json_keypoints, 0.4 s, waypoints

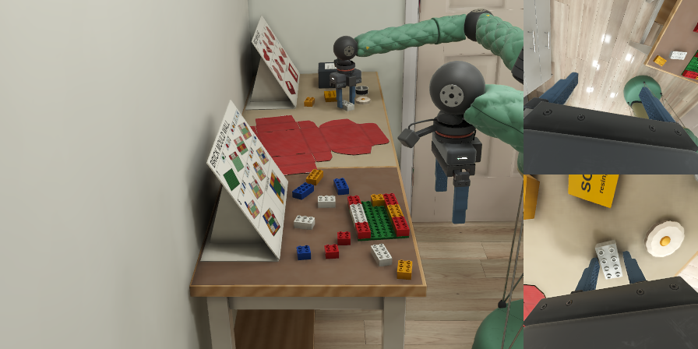R 586 -720 20, 0 0 -100, -88 -47 0, 43. L 562 611 312, 0 0 -100, 0 -100 0, 110. Camera 870 1673 894, 2 -90 -43, -100 1 -6
{"right": {"points": [586.2, -720.4, 139.7, 614.2, -705.2, 19.7, 558.1, -734.8, 19.7]}, "left": {"points": [561.8, 610.4, 432.4, 561.6, 545.6, 312.3, 561.5, 675.6, 312.5]}}

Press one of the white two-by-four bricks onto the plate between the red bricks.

{"right": {"points": [586.0, -718.5, 140.6, 614.1, -703.3, 20.6, 558.0, -733.0, 20.5]}, "left": {"points": [561.5, 610.6, 432.4, 561.4, 545.7, 312.3, 561.3, 675.7, 312.5]}}
